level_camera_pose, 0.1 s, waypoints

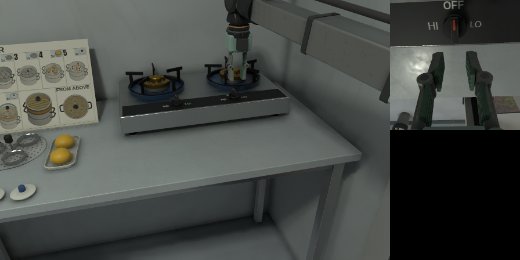R 127 359 977, 0 100 0, 98 0 21, 28. Camera 531, -1 50 87, 100 3 0
R532590494500600500598500521028

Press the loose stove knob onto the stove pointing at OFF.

R533584487
